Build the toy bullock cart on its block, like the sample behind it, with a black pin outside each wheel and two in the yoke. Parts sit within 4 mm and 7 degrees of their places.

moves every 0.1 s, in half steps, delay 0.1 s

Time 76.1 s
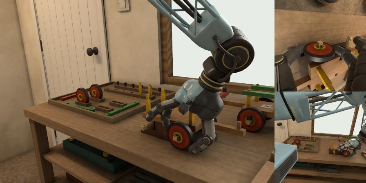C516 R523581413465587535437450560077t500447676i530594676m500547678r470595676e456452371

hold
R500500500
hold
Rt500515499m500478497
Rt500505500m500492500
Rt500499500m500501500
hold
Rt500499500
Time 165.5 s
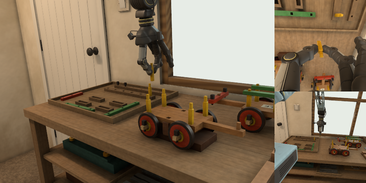C516 R512550506507599507568490572005t500484675i530597676m500512678r470596676e433409450

R538488378
R538492378
R539496380498502501500
R537498381
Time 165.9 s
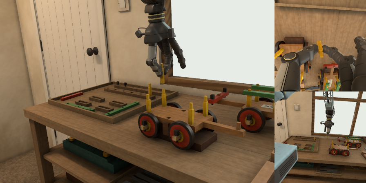C516 R520548481507599507569490572005t500484675i530597676m500512678r470596676e435406435

R536502384
R532508393
R530512406500502500500
R524518425
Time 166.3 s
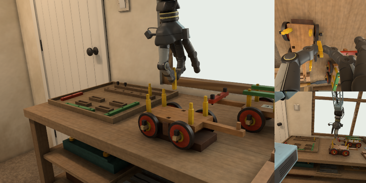C516 R527548456507600507569490571005t500484675i530597676m500512678r470596676e438406422

R518524442
R509528467499500498500
R504528486
R500518500
